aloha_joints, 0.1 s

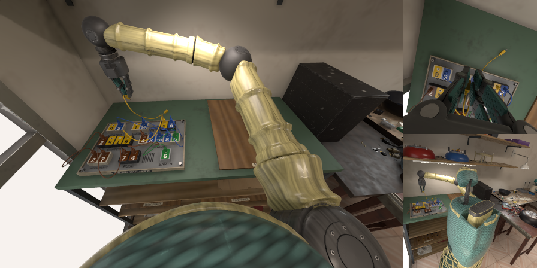R joints 104 17 94 83 97 99 84, 797 73 205, 9 -3 -100, -30 -95 0, 11. Torso joints 494. Base. Head -22 46. Camera 125 -31 524, 64 -26 -72, -38 -93 0
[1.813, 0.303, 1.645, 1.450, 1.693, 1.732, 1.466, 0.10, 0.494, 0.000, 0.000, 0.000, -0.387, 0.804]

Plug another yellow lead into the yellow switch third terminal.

[1.763, 0.308, 1.667, 1.462, 1.890, 1.750, 1.517, 0.00, 0.495, 0.000, 0.000, 0.000, -0.385, 0.804]
